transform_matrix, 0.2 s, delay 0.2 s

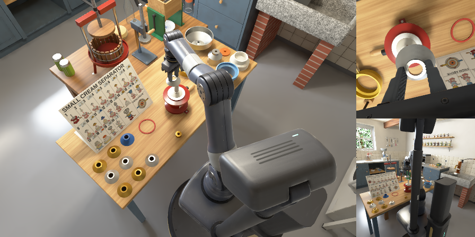R 524 -221 270, 1 1 -100, 1 100 1, 33. Base. Camera 17 348 1155, 33 -39 -86, -76 -65 1
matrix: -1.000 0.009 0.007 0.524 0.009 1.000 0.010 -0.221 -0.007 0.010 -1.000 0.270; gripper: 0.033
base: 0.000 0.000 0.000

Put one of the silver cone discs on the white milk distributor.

matrix: -1.000 0.009 0.007 0.527 0.009 1.000 0.005 -0.248 -0.007 0.005 -1.000 0.261; gripper: 0.021
